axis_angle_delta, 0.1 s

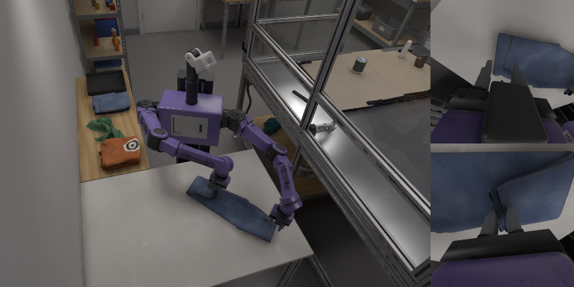R 396 184 37, -3 -8 -100, -35 -93 8, 22. L 586 464 74, -4 -12 -99, -35 -93 12, 44. Base. Camera 1365 154 1329, -71 0 -70, -8 99 7

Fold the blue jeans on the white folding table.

right position: 0.5 1.2 0.2; rotation: 0.93 -0.37 0.00 4.3
left position: 0.0 0.0 0.0
base: 0.0 0.0 0.0
